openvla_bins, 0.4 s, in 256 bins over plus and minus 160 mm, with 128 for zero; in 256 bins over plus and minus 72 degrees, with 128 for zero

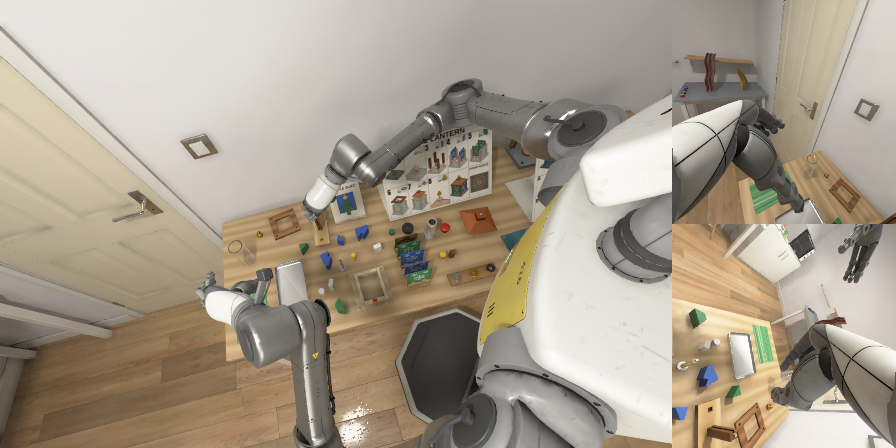R -59 -35 920, -22 29 93, -60 71 -36, 17, tips 15 27 134, 17 74 136, 6 47 80, -11 43 71. L -215 119 666, 0 -23 97, 100 -6 -1, 104, tips 9 10 133, 25 -112 135, 6 -113 135, -11 -113 131. Base. Camera 1853, -15 -49 -86

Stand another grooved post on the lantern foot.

129 125 131 128 130 131 40 128 128 128 128 128 128 128 128 128 128 128 128 130 126 128 128 128 128 255 128 128 128 128 128 128 128 128 128 128 128 128 128 129 128
